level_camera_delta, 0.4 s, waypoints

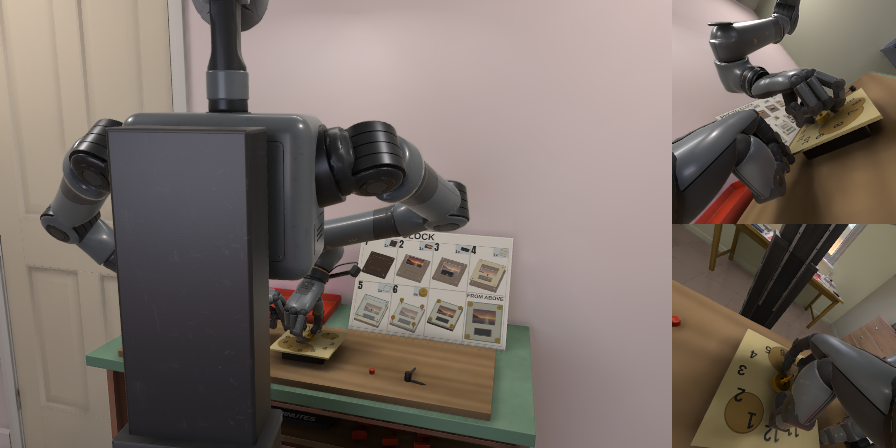R -63 533 1205, 1 100 1, -56 1 -83, 19, tips 18 21 107, 26 71 109, 6 43 74, -13 41 66. L -121 534 1282, 61 79 8, -78 62 -10, 0, tips 23 -44 81, 23 -47 124, 6 -44 75, -13 -40 67. Base. Camera 1406, 0 21 98, 100 -1 0

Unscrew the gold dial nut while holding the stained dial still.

R504502502501599501501t500500500i500500500m500500501r500500500 L500500500500500499500t500500500i500500500m500500500r500500500 B500500500
